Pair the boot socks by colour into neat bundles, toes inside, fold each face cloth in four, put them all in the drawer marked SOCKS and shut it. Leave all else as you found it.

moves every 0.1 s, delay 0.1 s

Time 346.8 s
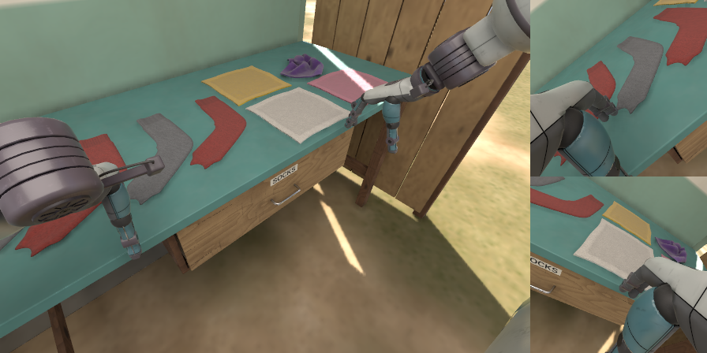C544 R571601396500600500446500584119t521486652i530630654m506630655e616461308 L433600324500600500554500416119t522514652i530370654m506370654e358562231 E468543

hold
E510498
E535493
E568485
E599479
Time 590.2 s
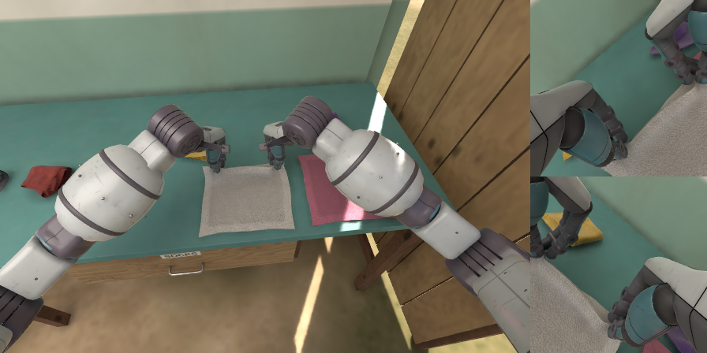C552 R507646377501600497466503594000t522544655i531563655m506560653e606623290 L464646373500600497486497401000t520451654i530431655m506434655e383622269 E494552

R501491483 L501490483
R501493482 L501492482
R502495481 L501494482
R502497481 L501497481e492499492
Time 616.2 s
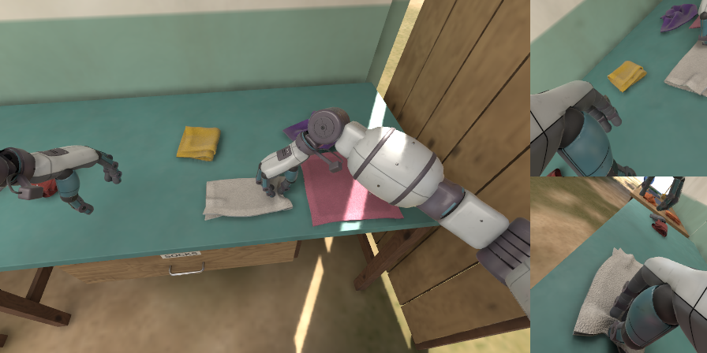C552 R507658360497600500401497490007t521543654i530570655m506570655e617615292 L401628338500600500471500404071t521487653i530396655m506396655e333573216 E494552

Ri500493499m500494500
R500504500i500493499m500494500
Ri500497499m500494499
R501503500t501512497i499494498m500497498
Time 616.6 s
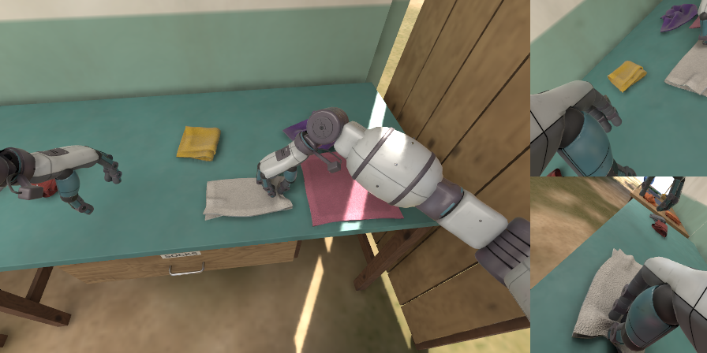C552 R506658360497600500401497490005t521540654i530565655m506565656e616615292 L401628338500600500471500404071t521487653i530396655m506396655e333573216 E494552

Rt502520495i499490496m501495497
Rt503526492i499485494m501494496
hold
Rm500493496
hold
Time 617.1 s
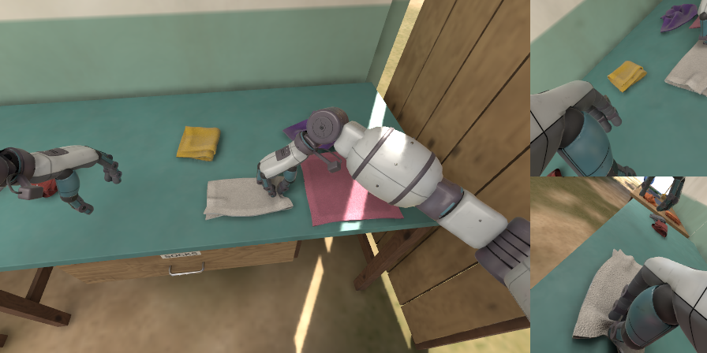C552 R506658360497600500401497490002t521542654i530564655m506565655e616615292 L401628338500600500471500404071t521487653i530396655m506396655e333573216 E494552

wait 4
R500499500
R499494500
R496486499
R494480499
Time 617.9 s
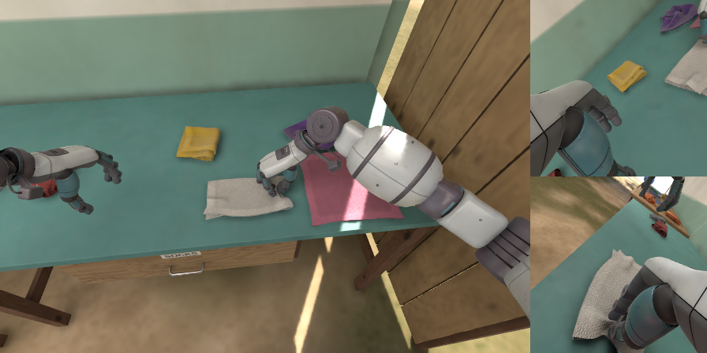C552 R506656359498600500401498490002t521543654i530564655m505565654e616614293 L401628338500600500471500404071t521487653i530396655m506396655e333573216 E494552

R492480499
R490482499
R487485499
R484486499
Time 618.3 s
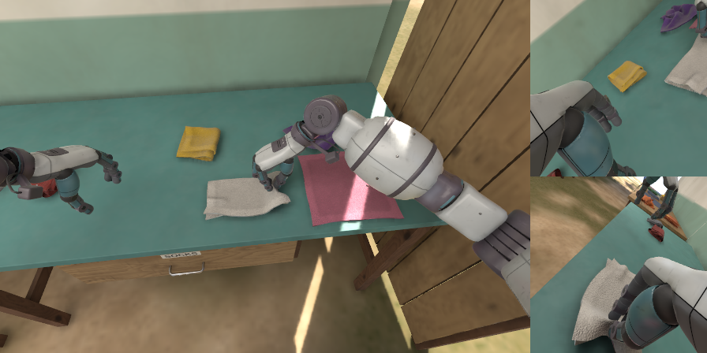C552 R502648359498600500401498490002t521543654i530564655m505565654e614612296 L401628338500600500471500404071t521487653i530396655m506396655e333573216 E494552

R482487498
R480488498
R479491497
R478494498
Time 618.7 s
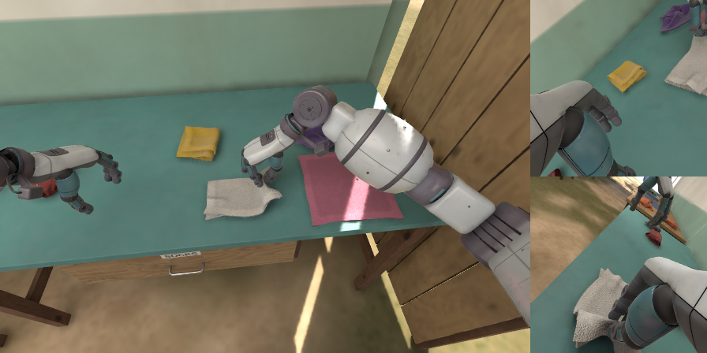C552 R494643358498600500401498490002t521543654i530564655m505565654e608612300 L401628338500600500471500404071t521487653i530396655m506396655e333573216 E494552

R478498498
R477501497
R478504497
R477505498
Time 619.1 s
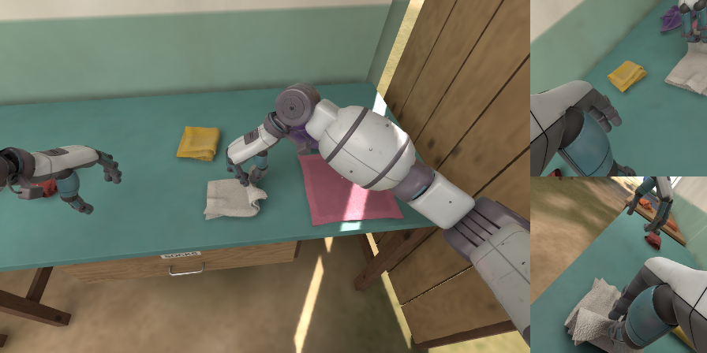C552 R485642357498600500401498490002t521543654i530564655m505565654e601614303 L401628338500600500471500404071t521487653i530396655m506396655e333573216 E494552

R479507499
R481509498
R485511498
R487514498
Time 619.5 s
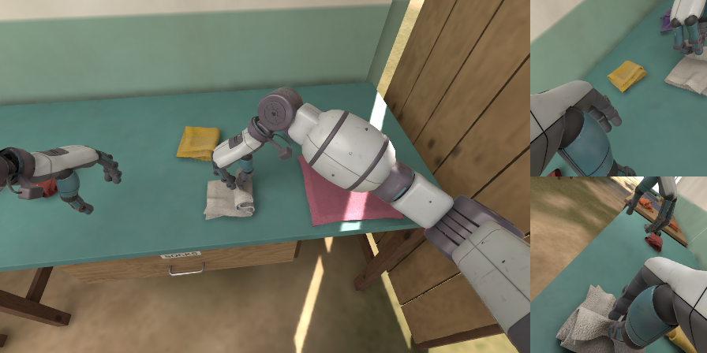C552 R476646356498600500401498490002t521543654i530564655m505565654e595616305 L401628338500600500471500404071t521487653i530396655m506396655e333573216 E494552

R491515499
R493515499
R496512500
R498510500
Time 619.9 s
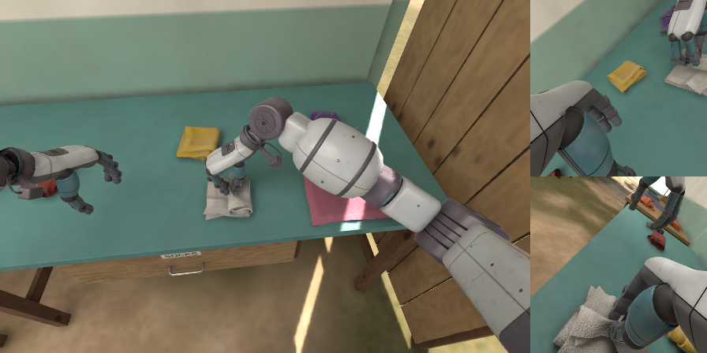C552 R472652356498600500401498490002t521543654i530564655m505565654e592619304 L401628338500600500471500404071t521487653i530396655m506396655e333573216 E494552

R499505500
hold
hold
hold
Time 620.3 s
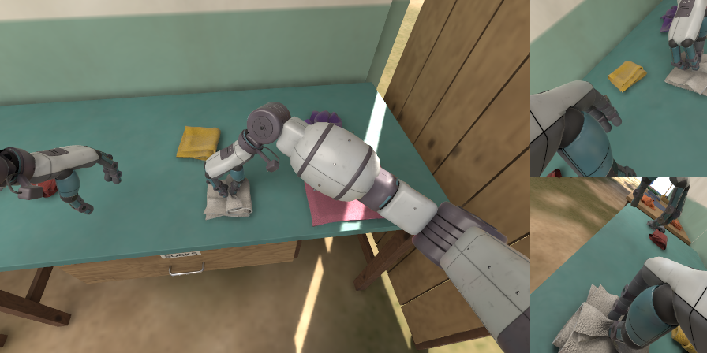C552 R472653356498600500401498490002t521543654i530564655m505565654e592619303 L401628338500600500471500404071t521487653i530396655m506396655e333573216 E494552

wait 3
R498501500t502520494i499489496m501496498
R495500499t501504497i500505500m500509500
R493500499t501486499i500519501m500521501
R493499499t500479500i500529501m500526501
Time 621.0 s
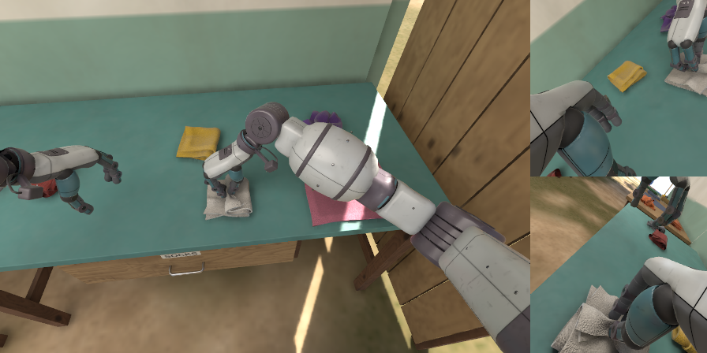C552 R470653356498600500401498490010t521542653i530571656m506574655e591619304 L401628338500600500471500404071t521487653i530396655m506396655e333573216 E494552

R493500499t501477500i499524499m500520500
R493499500t500483499i500513498
R493499500i500503498
R493499499t499500500
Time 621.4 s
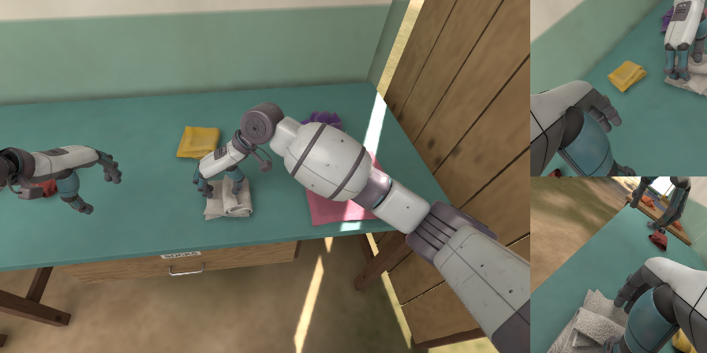C552 R467653355498600500401498490054t521519653i530594655m506593655e589620304 L401628338500600500471500404071t521487653i530396655m506396655e333573216 E494552

R493500499t500504501
R494500500
R494499500
R493499499
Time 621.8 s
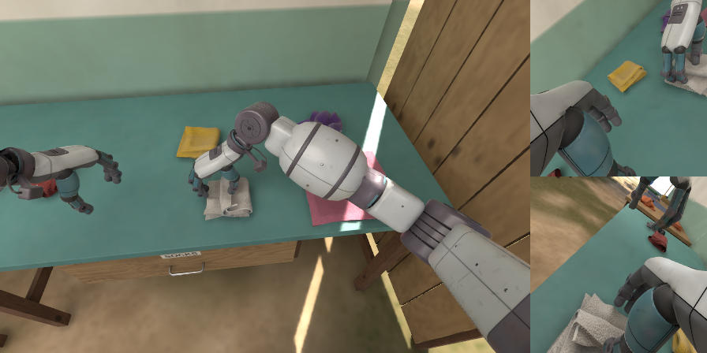C552 R464653355498600500401498490052t521522653i530593654m506594655e586620305 L401628338500600500471500404071t521487653i530396655m506396655e333573216 E494552

R493500499t500501500
R494500499
R496500499
hold
